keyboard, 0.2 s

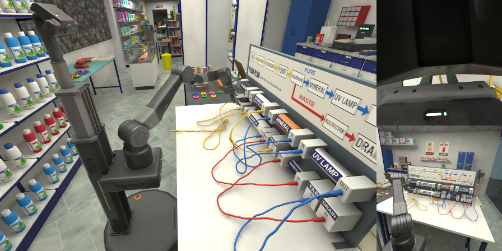R 317 551 1285, 37 93 3, 7 0 -100, 30. Base. Camera 635, -2 51 86, 100 5 0

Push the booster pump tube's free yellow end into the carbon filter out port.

> a4 r10 s1
